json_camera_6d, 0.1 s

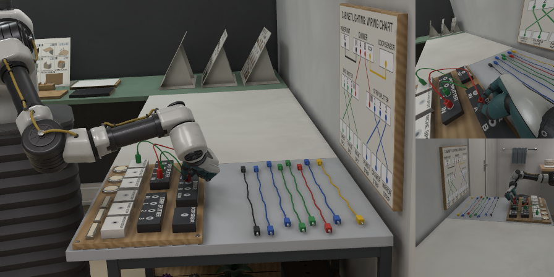R -48 94 1561, -39 61 69, 75 -22 62, 0, tips 16 36 124, 17 58 126, 7 45 63, -10 43 56, -22 42 51. Base. Camera 1363, -6 -97 -25
{"arm": {"position": [-0.048, 0.094, 1.561], "rotation": [-0.529, -0.761, 0.376, 0.753, -0.216, 0.622], "gripper": 0.000, "thumb": [0.016, 0.036, 0.124], "index": [0.017, 0.058, 0.126], "middle": [0.007, 0.045, 0.063], "ring": [-0.010, 0.043, 0.056], "little": [-0.022, 0.042, 0.051]}, "base": [0.000, 0.000, 0.000]}

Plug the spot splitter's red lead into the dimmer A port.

{"arm": {"position": [-0.049, 0.106, 1.563], "rotation": [-0.525, -0.761, 0.380, 0.753, -0.209, 0.624], "gripper": 0.000, "thumb": [0.018, 0.061, 0.113], "index": [0.021, 0.032, 0.114], "middle": [0.007, 0.045, 0.063], "ring": [-0.010, 0.043, 0.056], "little": [-0.021, 0.042, 0.051]}, "base": [0.000, 0.000, 0.000]}
